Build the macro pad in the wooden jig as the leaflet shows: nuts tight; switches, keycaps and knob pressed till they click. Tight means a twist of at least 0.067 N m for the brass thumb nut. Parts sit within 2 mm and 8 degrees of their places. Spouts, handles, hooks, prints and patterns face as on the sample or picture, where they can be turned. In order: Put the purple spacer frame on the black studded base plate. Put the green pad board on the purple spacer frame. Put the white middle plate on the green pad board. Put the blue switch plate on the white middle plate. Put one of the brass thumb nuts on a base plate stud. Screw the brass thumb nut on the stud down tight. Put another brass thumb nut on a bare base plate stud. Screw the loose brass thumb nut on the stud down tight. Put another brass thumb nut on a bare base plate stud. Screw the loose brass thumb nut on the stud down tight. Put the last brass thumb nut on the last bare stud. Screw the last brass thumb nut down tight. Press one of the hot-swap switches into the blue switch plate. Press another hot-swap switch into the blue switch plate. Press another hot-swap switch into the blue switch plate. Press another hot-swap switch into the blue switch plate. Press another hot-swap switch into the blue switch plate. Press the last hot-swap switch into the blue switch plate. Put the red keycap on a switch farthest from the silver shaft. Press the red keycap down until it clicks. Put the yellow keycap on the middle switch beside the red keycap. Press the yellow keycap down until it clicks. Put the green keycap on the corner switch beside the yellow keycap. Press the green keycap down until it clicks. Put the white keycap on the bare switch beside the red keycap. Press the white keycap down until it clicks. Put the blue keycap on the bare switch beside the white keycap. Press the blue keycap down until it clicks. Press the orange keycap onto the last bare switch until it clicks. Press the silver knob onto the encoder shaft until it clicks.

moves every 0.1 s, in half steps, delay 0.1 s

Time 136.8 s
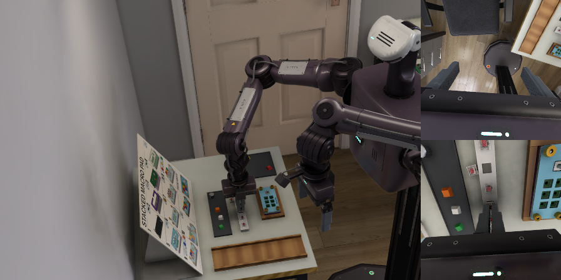C540 R495875600500600500599500512003e522778663 L543775500500600500466500594110e615705475

R578456506e512474527
R603486507e512478523
R591514506
R560530502
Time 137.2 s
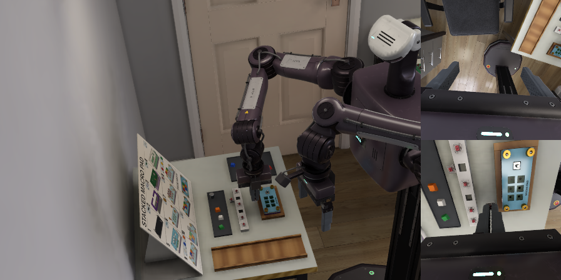C540 R511866602499600500599500512003e525773669 L543775500500600500466500594110e615705475

R529532501
R510524501
hold
R502502501
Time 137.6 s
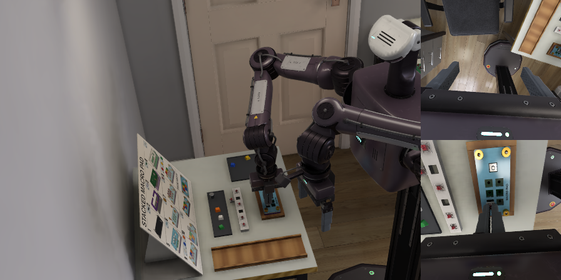C540 R519872602500600500599500512003e526775670 L543775500500600500466500594110e615705475

hold
hold
hold
hold
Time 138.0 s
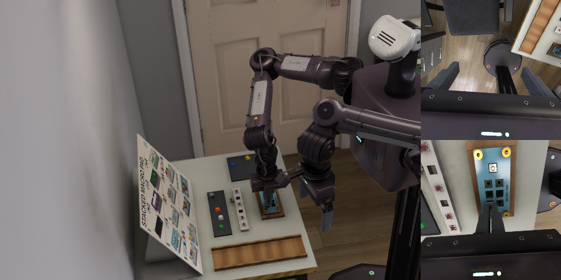C540 R519873602500600500599500512003e526776670 L543775500500600500466500594110e615705475

R500500500500502500500
R502502501
R503504499
R503504499
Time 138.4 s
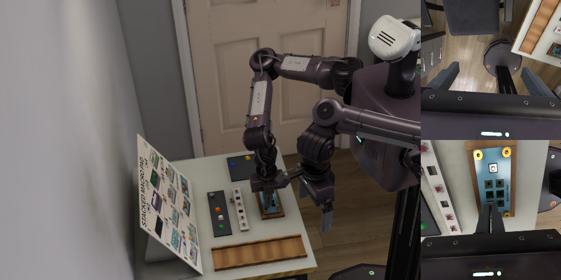C540 R519873602500600500599500511003e526776670 L543775500500600500466500594110e615705475

R502506501
R502508501
hold
hold
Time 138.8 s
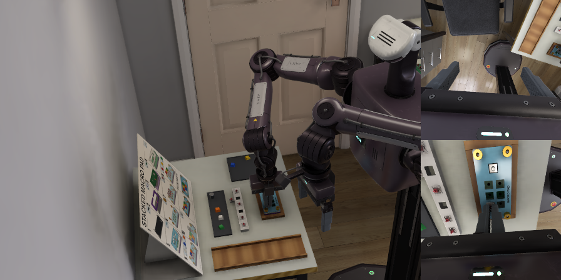C540 R519875602500600500599500511003e526776669 L543775500500600500466500594110e615705475

hold
R502502501
R502506501
R502508501
R503508499
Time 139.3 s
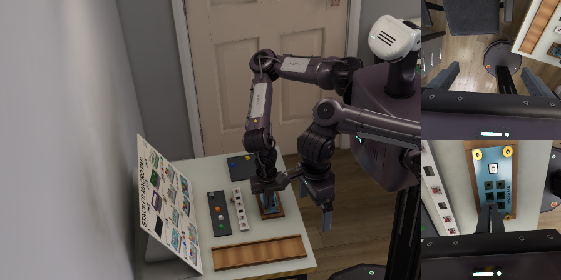C540 R519876602500600500599500512003e526777669 L543775500500600500466500594110e615705475

R502512501
R502514501
R502516501
hold
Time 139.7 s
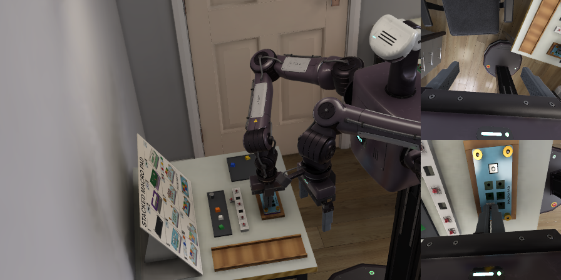C540 R519876602500600500599500512003e525777669 L543775500500600500466500594110e615705475

hold
R502506501
R502498501498500499510
R502498501498500499507
hold
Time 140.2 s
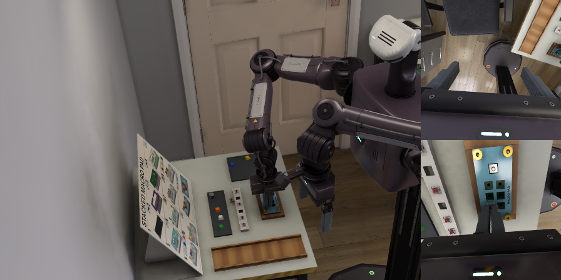C540 R519876602500600500599500512003e526777669 L543776500500600500466500594110e615705475

hold
hold
R503498499
hold
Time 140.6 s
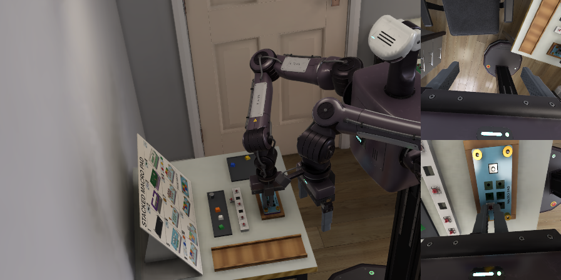C540 R519876602500600500599500512009e526777670 L543775500500600500466500594110e615705475

hold
R502498501
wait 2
R500482500
R495466496499500502511
R471458485
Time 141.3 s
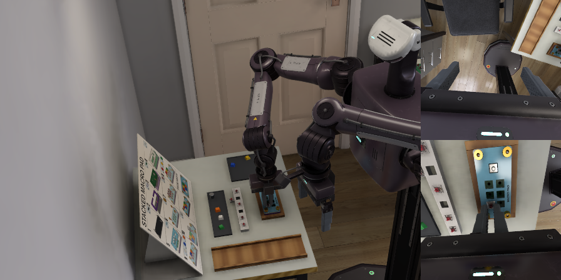C540 R518873602500600500599500512009e526776670 L543775500500600500466500594110e615705475

R443462475
R417480463e466490447
R410504459503498499500e463498438
R432526470e473508447
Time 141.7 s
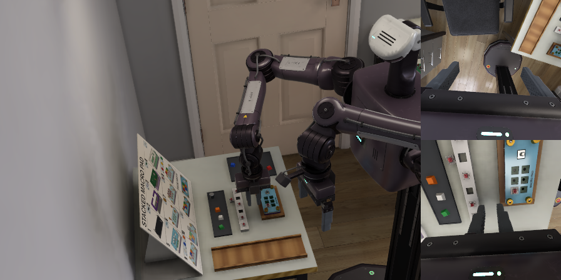C540 R507867597500600499599500512020e522773665 L543775500500600500466500594110e615705475

R463538484
R487534494499500502500
R500522500
hold
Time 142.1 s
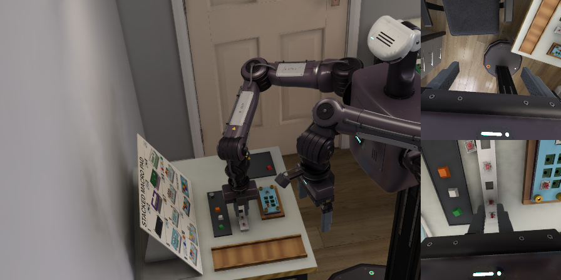C540 R496874592500600500599499513020e518776656 L543776500500600500466500594110e615705475

R502502501
hold
hold
hold
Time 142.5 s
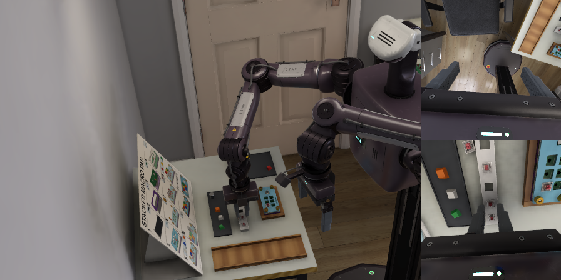C540 R496875592500600500599500513020e518777656 L543775500500600500466500594110e615705475

hold
R502502501
R502506501
R502508501
R502510501
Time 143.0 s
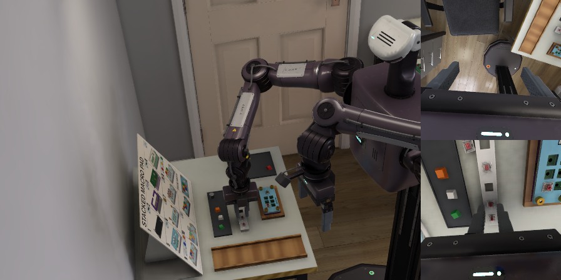C540 R496876592500600500599500512020e518777656 L543775500500600500466500594110e615705475

R502508501
R502506501
hold
hold
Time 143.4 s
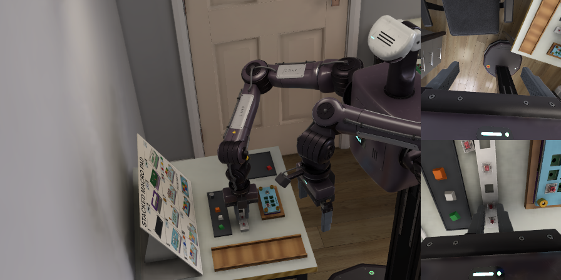C540 R496878592500600500599500513020e518778655 L543775500500600500466500594110e615705475

R502498501500500500480
hold
hold
hold
hold
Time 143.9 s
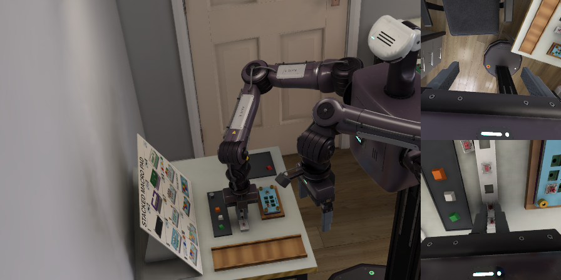C540 R496878592500600500599500513005e518778655 L543775500500600500466500594110e615705475

hold
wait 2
R503486499
R504470499
R511450504
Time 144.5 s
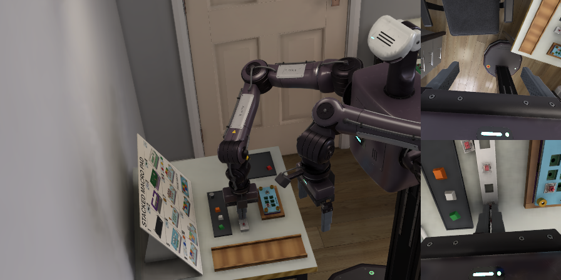C540 R496876592500600500599500512003e518778656 L543775500500600500466500594110e615705475

R526444510
R558454523
R586472534e523484547
R597490537
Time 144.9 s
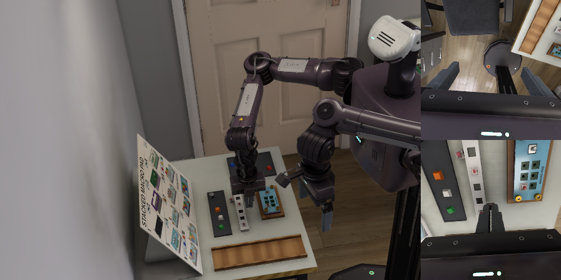C540 R505866596500600500599500513003e520774662 L543776500500600500466500594110e615705475

R594504534
R570522524
R539532515500502500500
R519530506
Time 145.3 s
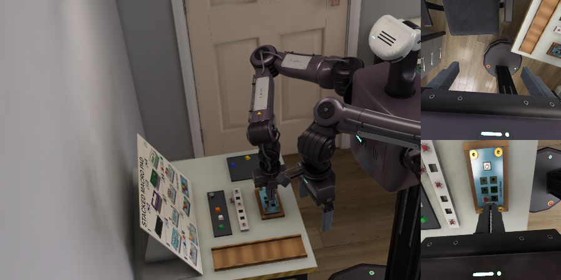C540 R522869602500600500599500512003e526774671 L543775500500600500466500594110e615705475

R506520502
R500508500
hold
hold
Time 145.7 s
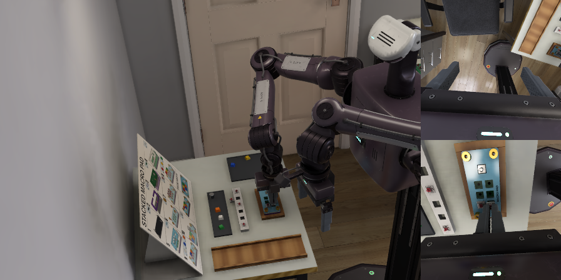C540 R523873603500600500599500512003e527776671 L543776500500600500466500594110e615705475

R504500499
R503504499
R503504499
R503504499
